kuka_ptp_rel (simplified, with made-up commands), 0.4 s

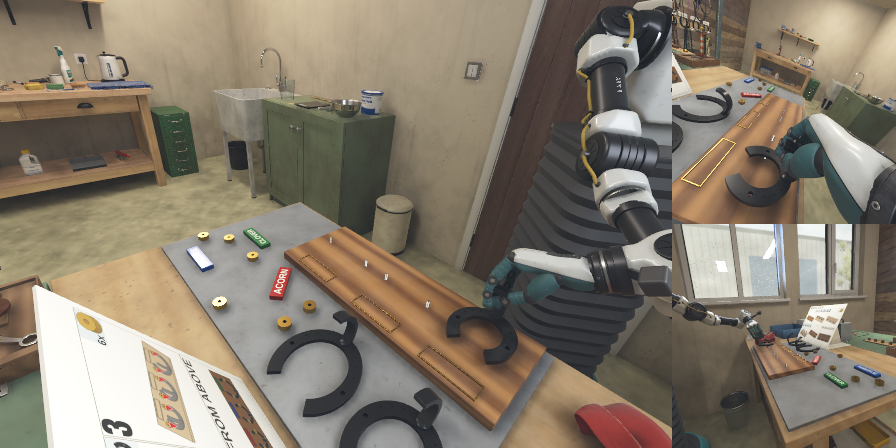R joints 46 6 32 -51 -98 132, 528 -449 95, 7 -45 -89, -62 -72 31, 0, tips 15 53 120, 22 54 124, 4 44 122, -12 53 120, -28 45 108. Torso joints 442. Base. Camera 947 -654 447, -86 -12 -50, -17 98 5

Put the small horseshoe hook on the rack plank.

PTP_REL {A1 0.25, A2 -0.15, A3 -1.61, A4 -0.36, A5 0.64, A6 1.21}
SET_middle({middle_x -0.1, middle_y 1.0, middle_z 0.3})
